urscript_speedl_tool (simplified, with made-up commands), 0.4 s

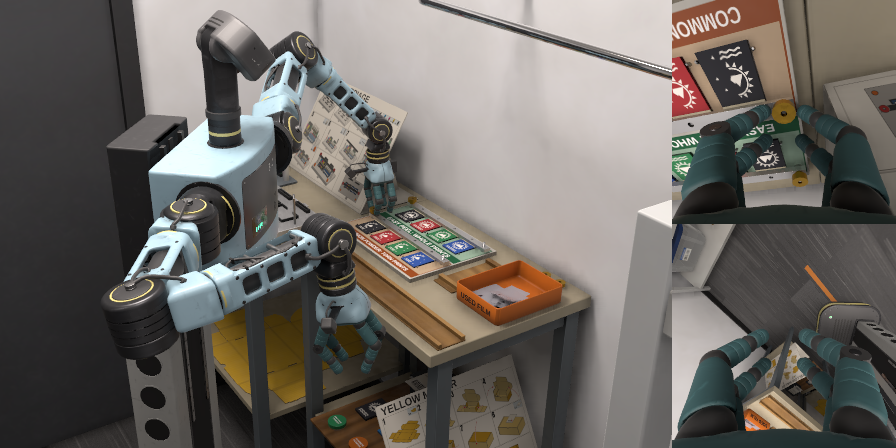R 15 827 1190, 17 98 -4, -96 17 23, 30, tips 19 -23 131, 19 23 131, -19 23 131, -19 -23 131. L 101 988 2122, 5 100 1, -32 0 95, 27, tips 19 21 131, 19 -21 131, -19 -21 131, -19 21 131. Base. Camera 1018, -1 44 90, 100 2 0

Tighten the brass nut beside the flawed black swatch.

right: speedl(in_tool([0.000, 0.000, 0.000, 0.00, 0.00, 0.00]), a=5)
right: rq_move(186)
right: set_thumb([0.000, 0.000, 0.000])
right: set_index([0.000, 0.000, 0.000])
right: set_middle([0.000, 0.000, 0.000])
right: set_ring([0.000, 0.000, 0.000])
left: speedl(in_tool([0.000, -0.001, -0.001, 0.00, 0.00, 0.00]), a=5)
left: rq_move(211)
left: set_thumb([0.000, -0.012, 0.000])
left: set_index([0.000, 0.015, -0.003])
left: set_middle([0.000, 0.009, 0.000])
left: set_ring([0.000, -0.012, 0.001])
set_base([0.000, 0.000, 0.000])
